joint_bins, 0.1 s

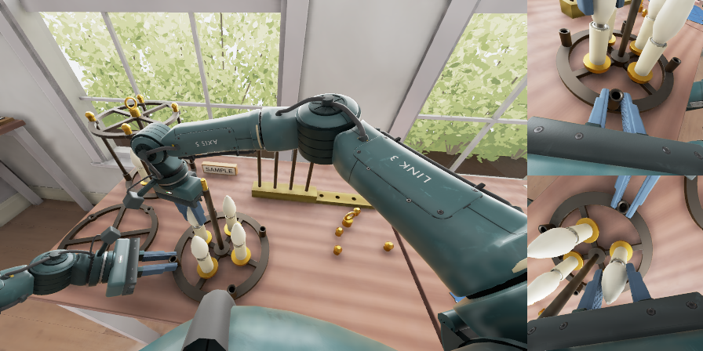R joints 95 -8 -103 67 -77 87 -71, 439 89 119, -8 -12 -99, 59 80 -14, 34. L joints 67 69 -106 109 -27 28 -102, 382 163 33, 15 -85 -50, -98 -18 0, 20. Torso joints 380. Base. Camera 112 -17 516, 74 -16 -66, -21 -98 0

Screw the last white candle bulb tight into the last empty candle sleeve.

128 131 128 129 132 124 166 63 128 128 128 128 128 128 128 36 128 128 128 128
